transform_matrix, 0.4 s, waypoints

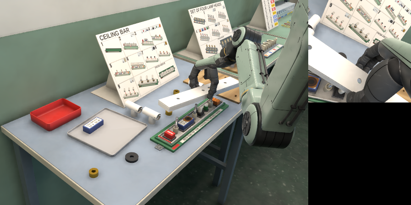R 438 -396 120, 0 0 -100, 95 -30 0, 52, tips 20 20 149, 31 91 150, 8 91 150, -13 51 68. Base. Camera 57 527 624, 47 -73 -50, -82 -57 7
matrix: 0.300 0.954 -0.004 0.438 0.954 -0.300 0.001 -0.396 0.000 -0.004 -1.000 0.120; gripper: 0.052; thumb: 0.020 0.020 0.149; index: 0.031 0.091 0.150; middle: 0.008 0.091 0.150; ring: -0.013 0.051 0.068
base: 0.000 0.000 0.000

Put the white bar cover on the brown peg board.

matrix: 0.667 0.745 0.000 0.443 0.745 -0.667 0.002 -0.493 0.001 -0.001 -1.000 0.113; gripper: 0.038; thumb: 0.022 0.048 0.143; index: 0.029 0.075 0.147; middle: 0.007 0.076 0.146; ring: -0.013 0.051 0.067
